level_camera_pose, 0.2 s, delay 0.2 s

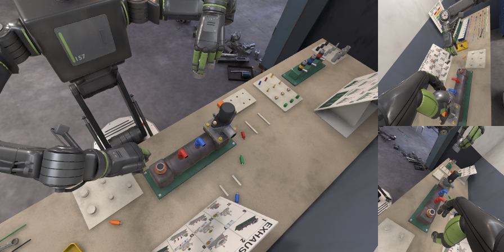R -130 560 209, 0 100 0, 79 0 61, 44, tips 15 17 124, 24 76 125, 6 76 125, -10 40 66, -21 39 59. L 59 418 475, 0 100 0, 16 0 99, 24, tips 16 -27 124, 24 -65 125, 7 -66 125, -10 -43 55, -22 -42 50. Base. Camera 821, 5 85 53, 100 -6 0
R467640302500600500579500561044t500500500i500500500m500500500r500500500l500500500 L515604369500600500516500599024t500500500i500500500m500500500r500500500l500500500 B500500500

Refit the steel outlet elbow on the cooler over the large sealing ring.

R453632297500600500584500554044r499500499 L510608360500600500528500596009t503474491i498513496m499513494l501501501
